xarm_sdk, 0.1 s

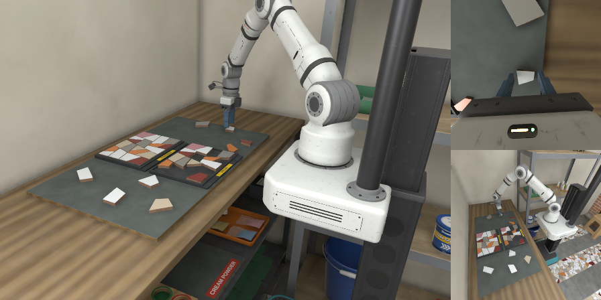R 534 -355 46, 1 0 -100, 9 -100 0, 51. Base. Camera -115 985 573, 41 -82 -40, -89 -46 4
arm.set_servo_cartesian([533.8, -354.7, 45.6, -179.9, -0.3, 5.0])
arm.set_gripper_position(390)
base.move(0.0, 0.0, 0.0)

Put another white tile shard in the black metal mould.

arm.set_servo_cartesian([533.9, -354.8, 41.4, -179.9, -0.3, 5.0])
base.move(0.1, 0.0, 0.0)
